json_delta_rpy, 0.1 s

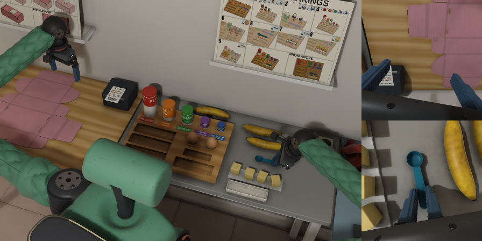R 687 -219 21, 9 40 -91, 95 23 20, 16. L 480 617 243, 0 0 -100, 0 100 0, 110. Camera -393 -442 1359, 58 35 -73, 52 -85 1

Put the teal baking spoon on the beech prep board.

{"right": {"position": {"x": 0.1, "y": -0.3, "z": 3.7}, "grip": 0.00}}
